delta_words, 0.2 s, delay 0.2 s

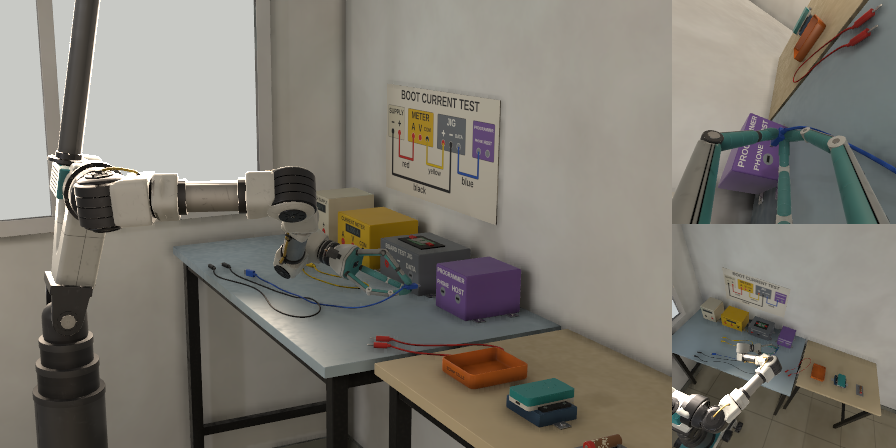R 159 632 2102, 80 24 -54, -17 97 18, 2, tips 0 -14 197, 3 2 199, -3 2 199. Base. Camera 695, 0 22 97, 100 0 0

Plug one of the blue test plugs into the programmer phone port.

R right 6 down 4 away 3 tipaway 0 open 41t500523491i465480478m535479478 B500500500
